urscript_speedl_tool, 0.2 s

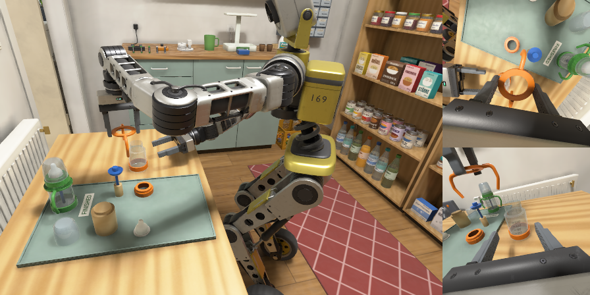R -203 492 851, -88 18 -44, -44 0 90, 75. L -272 362 724, 1 100 0, -92 0 -40, 69. Base. Camera 1279, 3 49 87, 100 -6 0

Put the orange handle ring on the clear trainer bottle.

speedl(in_tool([0.000, 0.000, 0.000, 0.00, 0.00, 0.00]), a=5) # right
rq_move(81) # right
speedl(in_tool([-0.202, -0.092, 0.015, -0.01, -0.01, -0.20]), a=5) # left
rq_move(129) # left
set_base([0.000, 0.000, 0.00])
